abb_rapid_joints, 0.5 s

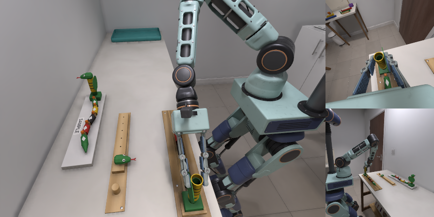R joints 38 52 64 131 26 10 74, 371 315 148, 0 77 -64, 100 0 0, 34. Torso joints 347. Base. Camera 478 553 589, -7 -77 -63, -100 10 -1
MoveAbsJ [37.8,52.0,64.0,131.2,25.7,10.0,74.3], vmax, fine, tool0;
g_MoveTo 33.6;
Set_torso [347.0];
Set_base [0.0,0.0,0.0];

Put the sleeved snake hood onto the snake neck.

MoveAbsJ [36.9,54.8,62.3,131.0,24.9,8.3,72.8], vmax, fine, tool0;
g_MoveTo 51.9;
Set_base [0.1,0.2,0.0];
